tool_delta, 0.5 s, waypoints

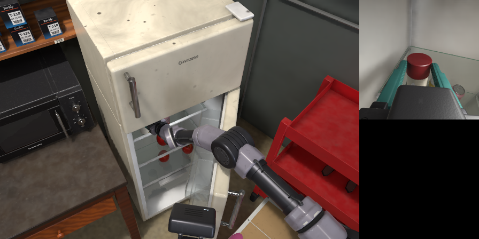R -176 1187 961, -62 32 71, 75 0 66, 46. Camera 1306, 0 78 62, 100 0 0

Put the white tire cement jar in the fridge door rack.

R496501499500500500530
